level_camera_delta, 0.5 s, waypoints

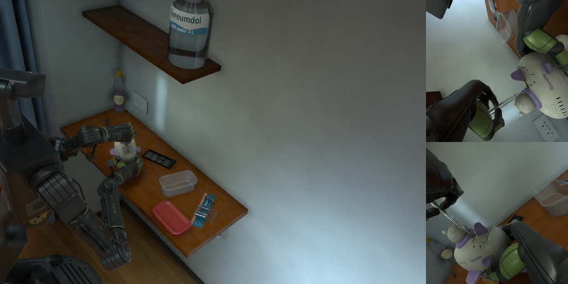R -221 1190 1300, -30 19 93, 95 1 31, 73, tips 16 3 125, 21 92 126, 4 90 125, -12 85 121, -28 104 102. L -221 1040 1324, 13 21 97, -98 -11 15, 0, tips 19 -36 107, 19 -54 106, 6 -46 62, -10 -43 55, -23 -42 50. Base. Camera 1271, 9 62 78, 99 -14 0

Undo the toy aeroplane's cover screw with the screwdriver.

R500500500500500500485t504554487i499463496m501480496r500500500l500501499 L508501497499561500501t503483492i504517485m500501501r500500500l500500500 B500500500
